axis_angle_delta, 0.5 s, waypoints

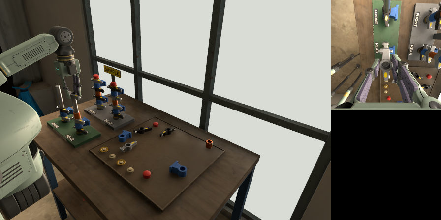R 660 212 1054, 0 0 -100, 94 -33 0, 30. Base. Camera 0 -486 1443, 82 32 -47, 37 -93 2

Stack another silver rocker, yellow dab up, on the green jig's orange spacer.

position: 0.0 0.0 -6.5; rotation: -0.97 -0.22 0.01 0.1; gripper: 2.0
base: 0.0 0.0 0.0
